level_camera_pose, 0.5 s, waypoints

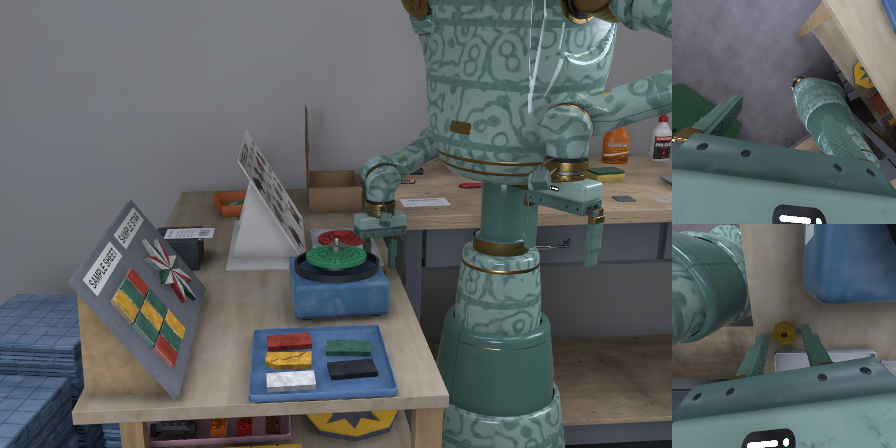R 94 597 1633, -1 100 -1, -95 -1 -30, 47. L 359 402 1161, 0 100 0, -58 0 81, 110. Base. Camera 622, 0 29 96, 100 1 0
R524649658499600499405499470047 L590600540500600500442500581110 B500500500

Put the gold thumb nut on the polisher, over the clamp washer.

R524652658499600499405499470047
